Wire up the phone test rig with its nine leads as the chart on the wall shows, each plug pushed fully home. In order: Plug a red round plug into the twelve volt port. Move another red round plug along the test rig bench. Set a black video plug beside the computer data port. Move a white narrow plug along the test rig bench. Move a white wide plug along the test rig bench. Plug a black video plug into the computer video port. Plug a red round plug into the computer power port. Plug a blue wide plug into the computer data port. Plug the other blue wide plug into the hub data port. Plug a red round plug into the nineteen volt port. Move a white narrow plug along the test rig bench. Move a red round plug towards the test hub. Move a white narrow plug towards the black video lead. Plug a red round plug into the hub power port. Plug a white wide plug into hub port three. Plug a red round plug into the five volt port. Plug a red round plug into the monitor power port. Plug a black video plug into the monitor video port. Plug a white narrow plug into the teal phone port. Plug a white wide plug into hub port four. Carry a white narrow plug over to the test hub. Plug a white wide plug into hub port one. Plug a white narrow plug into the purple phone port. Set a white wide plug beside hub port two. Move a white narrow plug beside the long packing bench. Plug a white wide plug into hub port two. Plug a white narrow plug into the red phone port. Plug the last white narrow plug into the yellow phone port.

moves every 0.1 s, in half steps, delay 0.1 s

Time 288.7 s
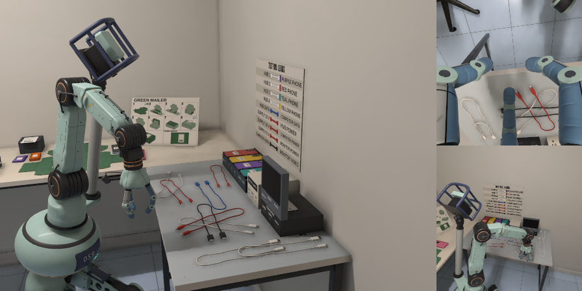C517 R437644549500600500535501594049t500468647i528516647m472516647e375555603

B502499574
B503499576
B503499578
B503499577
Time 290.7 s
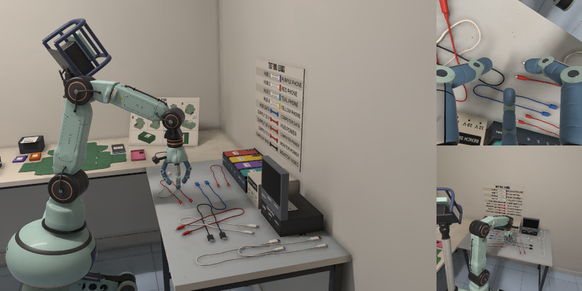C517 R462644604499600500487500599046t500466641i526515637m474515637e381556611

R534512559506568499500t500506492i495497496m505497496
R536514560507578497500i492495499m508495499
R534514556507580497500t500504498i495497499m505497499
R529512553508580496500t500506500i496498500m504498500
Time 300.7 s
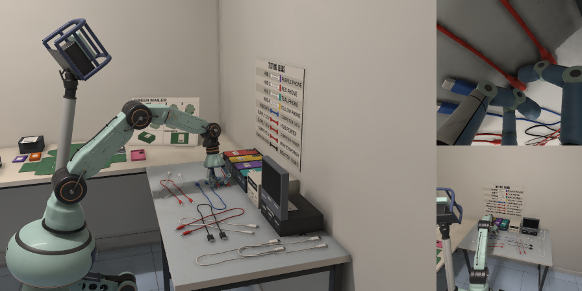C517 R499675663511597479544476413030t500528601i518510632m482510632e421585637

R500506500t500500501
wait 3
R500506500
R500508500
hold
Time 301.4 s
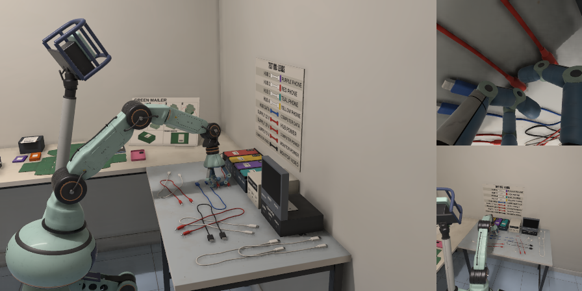C517 R499675663511597479544476413031t500528602i518511631m482510631e421585637

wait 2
R501506498
R501504496
R501504496
R501504496
Rt500500498
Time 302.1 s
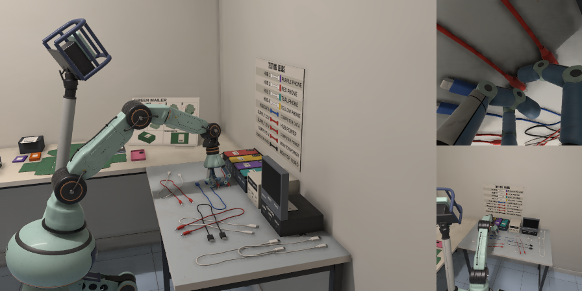C517 R499675662511597479544476413030t500528603i518510631m482510631e421585636

hold
Ri493497502m507496502
hold
Rt500500501
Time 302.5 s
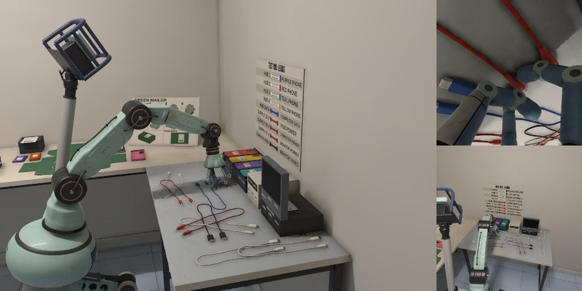C517 R499674662511597479544476413026t500528600i515508632m485508632e421585636

Rt500500502i500499503m500500503
Ri502500503m498500503
hold
Rt500500498i503500503m497501503
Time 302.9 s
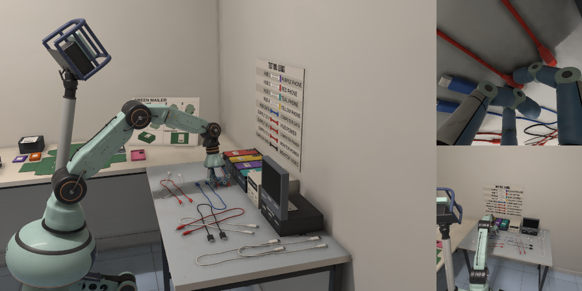C517 R499674662511597479544476413022t500528601i513507633m487507633e421585636

hold
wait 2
R500508500
hold
R500506500
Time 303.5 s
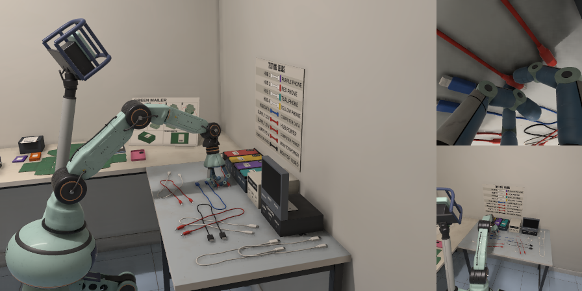C517 R499674662511597479544476413022t500528600i513507634m487507634e421585636

hold
hold
Rt500500502i493496501m507496501
Rt500500499
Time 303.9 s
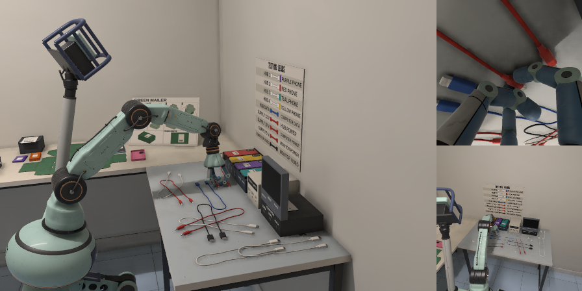C517 R499674662511597479544476413022t500528601i512507634m487507634e421585636

hold
R500512503m507498500
hold
Rt500500501m507499499
Ri494498498m506499498
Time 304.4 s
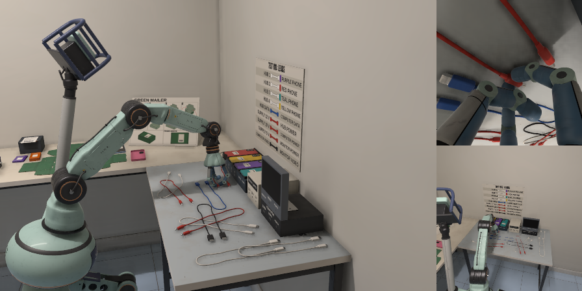C517 R499673662511597479544476413020t500528600i511505637m488505637e420585636

Rt500500502
Rt500500502
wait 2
R500488500t500500498
R500460497502498501500
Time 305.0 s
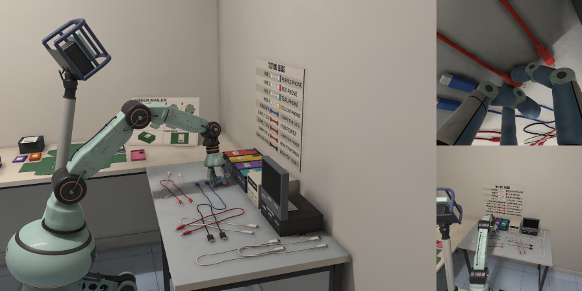C517 R499673662511597479544476413020t500528602i511505637m488506637e420585636

R504434483501484498500i494499498
R512426467501466498500
R521448446500452500500
R529476428500444500500
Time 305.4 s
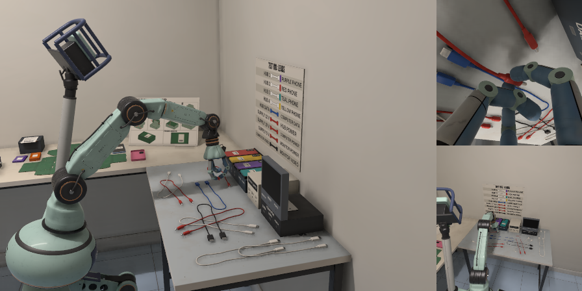C517 R501660657515597482558477422019t500528600i511504637m488505637e416578630

R532496424500440500500
R531500422500436500500
R531504422498436499500
R531504422500436497500
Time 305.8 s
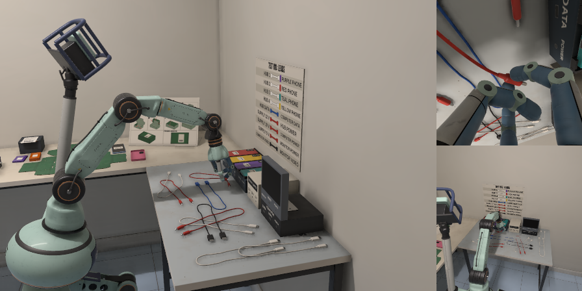C517 R508659641521597490586477455019t500528600i511504637m488505638e415575622

R531504422501436498500
R532504420500438500500
R532506420498442499500
R532506424500448497500
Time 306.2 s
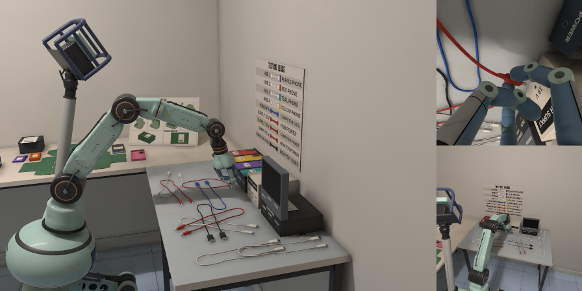C517 R514660626523597499597477494019t500528600i511504637m488505638e416575616

R525504437500462497500
R517504458498478499500
R508502481500490500500
hold
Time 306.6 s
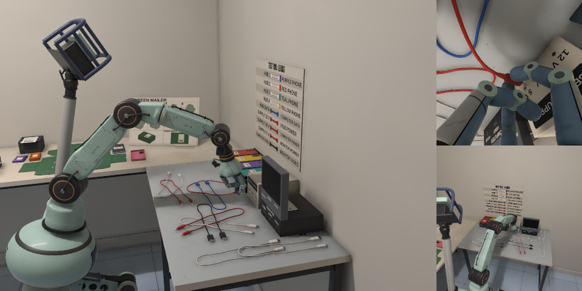C517 R519661612524597506594476523019t500528600i511504637m488505637e421578610

hold
R500498500
hold
R500500500
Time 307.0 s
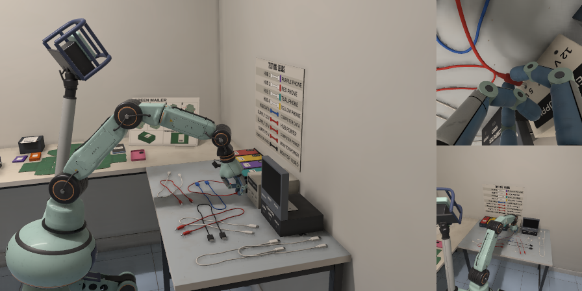C517 R519660612524597507594476523019t500528600i511504637m488505637e421578610

hold
hold
hold
hold
hold
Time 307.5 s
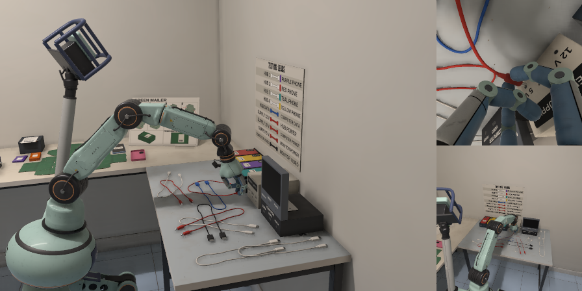C517 R519661612524597507594476523019t500528600i511504637m488505637e421578610

hold
hold
hold
hold
hold
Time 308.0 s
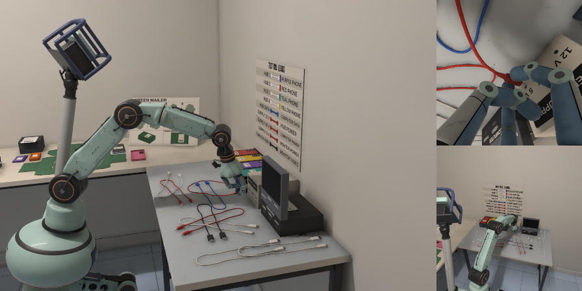C517 R519661612524597507594476523019t500528600i511504637m488505637e421578610

hold
R500506510500498500500
R499512522500496500500
R499518536500494497500
R496522547499492494500
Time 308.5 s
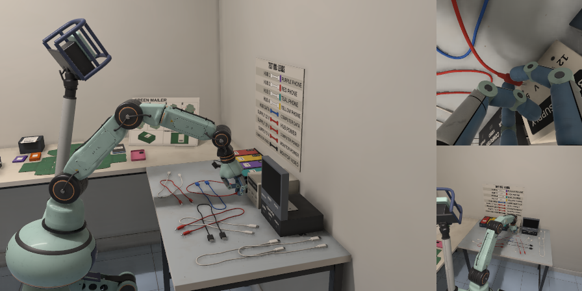C517 R519662615524597507594475525019t500528600i511504637m488505637e421579611

R497526549499490494500
R501526543501490496500
R506526529502494497500
R510520514502496497500
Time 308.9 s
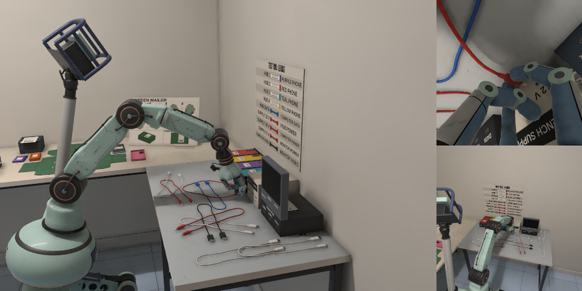C517 R520668625527596509591472531019t500528600i511504637m488505638e422579614

R508512503
R503504500
hold
hold
R512496501t500500501
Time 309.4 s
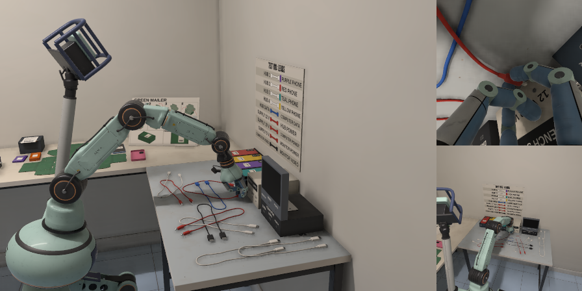C517 R521670626528596509590471532019t500528600i511504637m488505638e422580614

R523494502499502502500t500500502m506499498
R523496502
R516498502
R510498503
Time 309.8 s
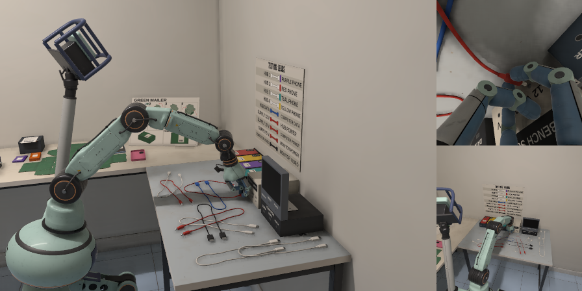C517 R525669626527596509591472531019t500528602i511504638m488505638e425584615

R510500503500500497500t500500498m506498498
R509500501503500490500
R506500502506500482500
R504498501506500477500
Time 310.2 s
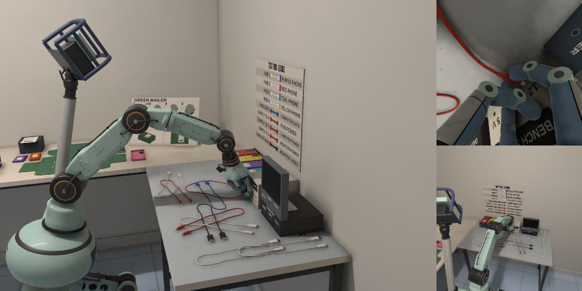C517 R526669627532594510589467531019t500528600i511502637m489503638e424582615

R504498501506500477500
R504498501503500485500
R502500501
hold
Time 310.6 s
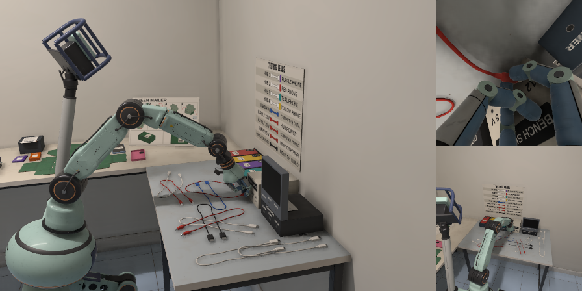C517 R527668627543589513584455530018t500528600i511502637m488502638e421579614

hold
Rt500500502i490499500m510499500
Rt500499500i487496494m514496493
hold
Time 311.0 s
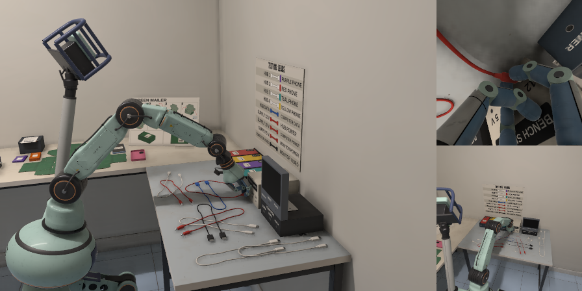C517 R527668627543589513584455530018t500528601i511502639m489502640e421578614

Rt500500499i486498491
Rm513499492
hold
Rt500500501i487499493
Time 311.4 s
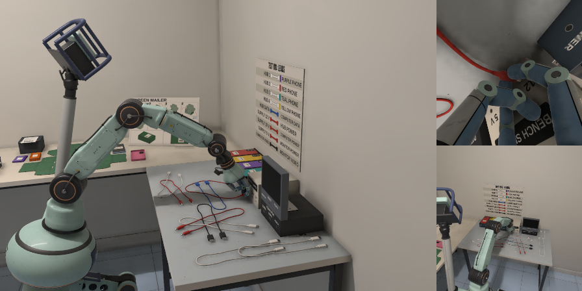C517 R527668627543589513584455530017t500528600i511500639m489500639e421579614

hold
hold
R503500500500500497500
R504500501501500496500
R506500502502500494500
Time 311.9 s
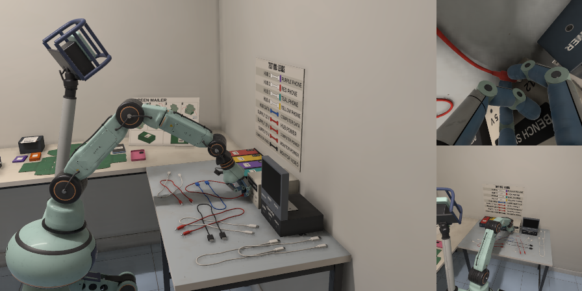C517 R528668627544589513584454530017t500528601i511500638m489500639e421578614

R509500501502500494500
R510500503502500494500
R510500503502500494500
R509500501502500494500
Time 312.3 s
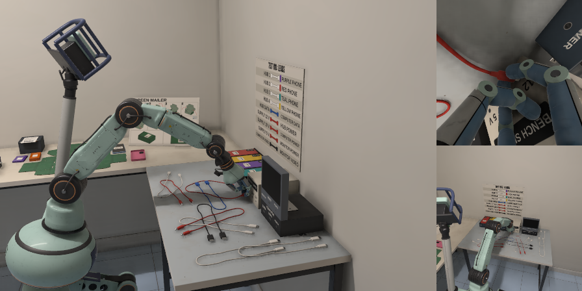C517 R528668627547587514582451529018t500528601i511497637m489498637e420578614

hold
hold
hold
hold
R507500500506502502500
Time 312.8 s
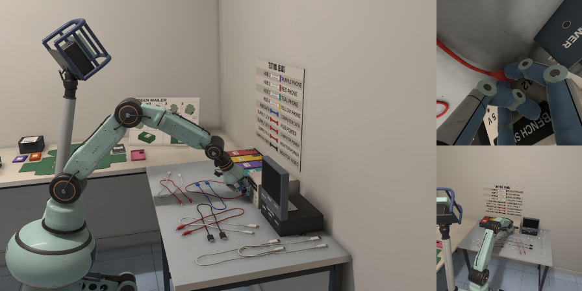C517 R529668627549586515581448529018t500528601i511496637m489497637e420578614

R509500501512502504500
R509500501507500500500
R509498501497498498500
R508498503488500496500
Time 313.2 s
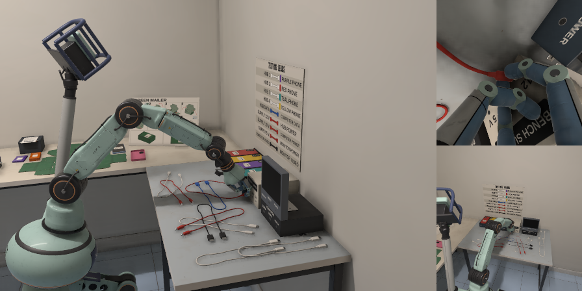C517 R529668627549585518581448527018t500528601i511496637m489497637e420578613

R509500504483500496500
R509500504488500496500t500499497
R510500503494500498500t500498497
R510500503502500501500t500498496
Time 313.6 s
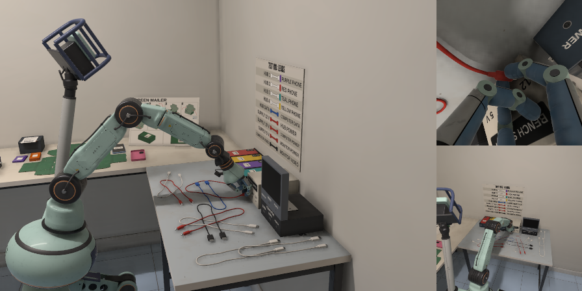C517 R529668628550586511580449531018t500527599i511496637m489496637e420578615

R509500501509500501500t500501502
R510502500509500501500
R507502500t500501501m513504495
Rt500500499
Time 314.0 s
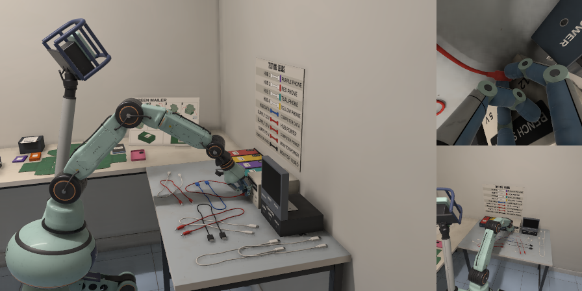C517 R530668628550586514581448529018t500527599i511496637m489496637e420578614

Rt500498497
Rt500497498
Rt500499500
Rt500502503
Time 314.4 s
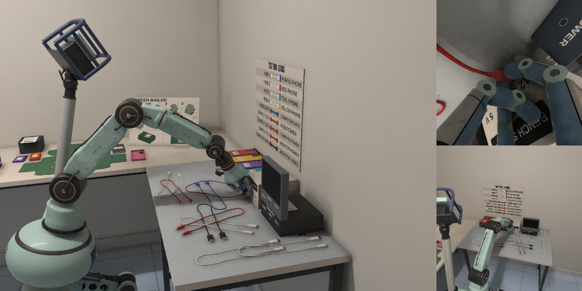C517 R530668628549586515581449529016t500525596i512496637m489496637e420578614

R503502500t500503504
R498502499
R498502499
hold
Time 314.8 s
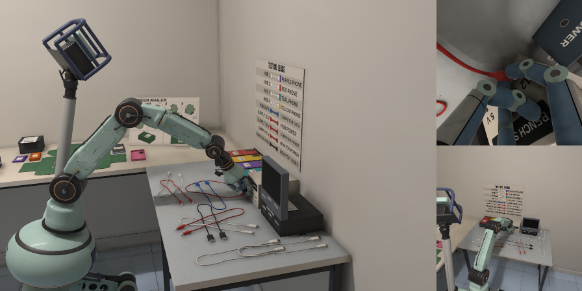C517 R529668628550586515581448529018t500528600i511498638m489498637e420578614

hold
Ri506504502m494504502
Rt500500499i508507501m492507501
Ri507508500m493507500
Ri509507501m493509501
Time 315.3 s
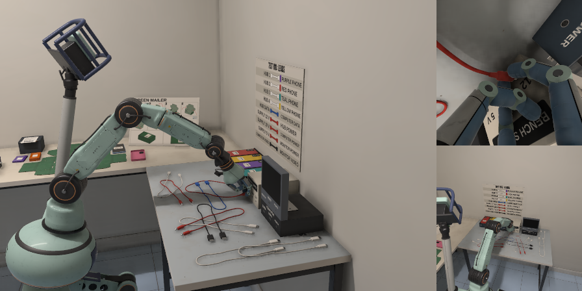C517 R529668628549586515581449529023t500528600i516502639m487499637e420578614

Rt500500501i508504502m491511503
Ri505501502m488514506
Rt500500502m488516507
Rt500500502m488517507
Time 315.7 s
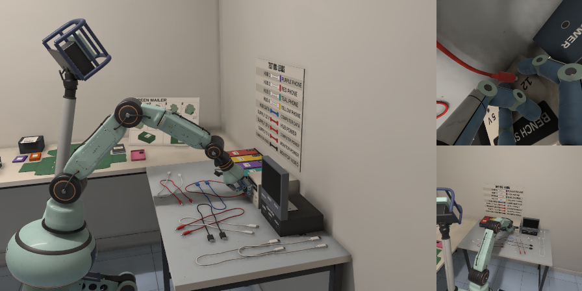C517 R529668628550586515581448529030t500528600i524507640m483502636e420578614

Rm489518506
Rm489519506
Rm489520505
Rm489520505
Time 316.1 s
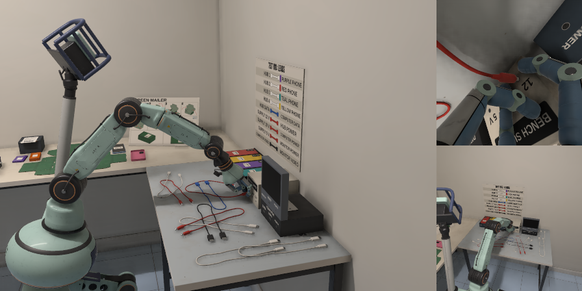C517 R528668628550586514581448528033t500528602i524506640m480505639e419577614

R508498499m489520505
R502496497499500502500m488519505
R496494495498502506500m488518505
R483494493499504512500m488515504
R473494490498508516500m492508502
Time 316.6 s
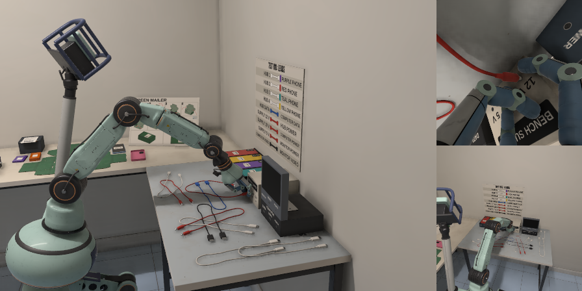C517 R526668627548587513583451526040t500528602i524506640m473514643e418576614

R471496492498506513500m499494498
R479498495499504509500i497501503m509489499
R490498497i494502503m508494502
Ri493502503m509497503
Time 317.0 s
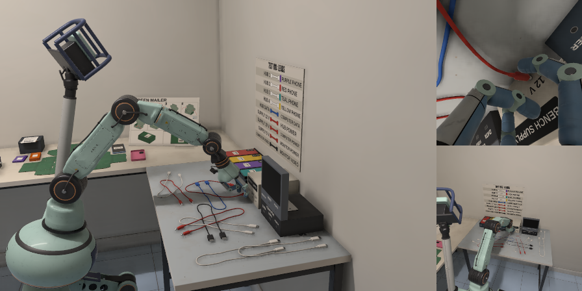C517 R521667625541591510588457523039t500528602i523507642m472512644e416575614

Ri496502503m508498502
Ri499502503
Ri492497501m509496500
Ri492496501m509496500
